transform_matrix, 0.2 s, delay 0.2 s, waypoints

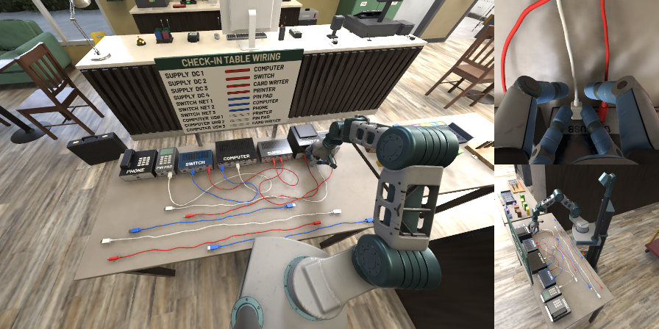R 620 -8 36, 21 10 -97, 32 93 17, 30, tips 0 -28 158, 28 0 157, 0 21 159, -21 0 159. Base. Head 16 54. Camera 10 183 721, 57 16 -81, 28 -96 0
matrix: -0.923 0.321 0.210 0.620 0.347 0.932 0.102 -0.008 -0.163 0.167 -0.972 0.036; gripper: 0.030; thumb: 0.000 -0.028 0.158; index: 0.028 0.000 0.157; middle: 0.000 0.021 0.159; ring: -0.021 0.000 0.159
base: 0.000 0.000 0.000
head: 0.279 0.941

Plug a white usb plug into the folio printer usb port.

matrix: -0.917 0.313 0.246 0.618 0.348 0.931 0.112 -0.008 -0.194 0.188 -0.963 0.036; gripper: 0.031; middle: 0.000 0.023 0.159; ring: -0.023 0.000 0.159
base: 0.000 0.000 0.001
head: 0.271 0.941
